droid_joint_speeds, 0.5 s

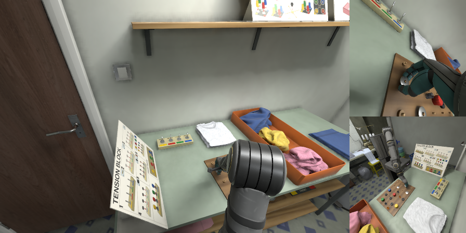R joints 29 18 -5 128 109 8 -117, 423 -211 823, 0 0 -100, 92 -40 0, 21, tips 13 23 104, 20 57 105, 5 57 105. Torso joints 490. Base. Camera 25 135 1482, 80 -22 -56, -27 -96 0

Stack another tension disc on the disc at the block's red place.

[-0.53, -0.28, -0.51, -0.09, -2.06, 0.17, 2.12, 0.91, 0.000, 0.000, 0.000, 0.000, 0.000, 0.000, 0.000, 0.000, 0.000, 0.000, 0.000, 0.000, 0.000]
